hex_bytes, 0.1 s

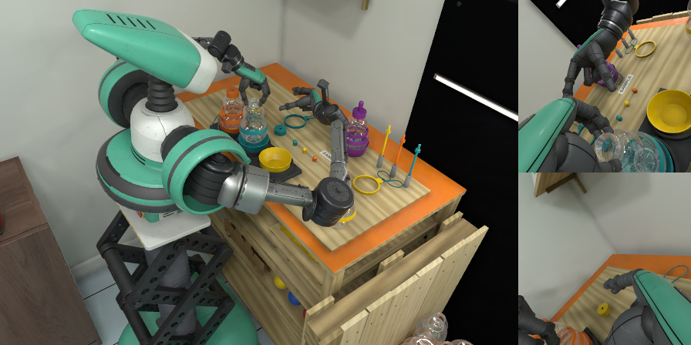R 115 768 1233, -85 33 41, 44 0 90, 96, tips 15 -13 123, 24 105 125, 7 106 125, -10 41 66, -21 39 59. L -3 770 1221, 0 100 0, -100 0 -8, 28, tips 16 -24 124, 24 -67 125, 6 -67 125, -10 -43 56, -22 -42 51. Base. Camera 1848, 1 66 75, 100 -2 0

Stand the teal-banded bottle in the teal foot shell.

80080080080080080000A800800800800800800800800800800800800800800800800805851800800800DC5800800800800800800800800800800800800800800800800800800
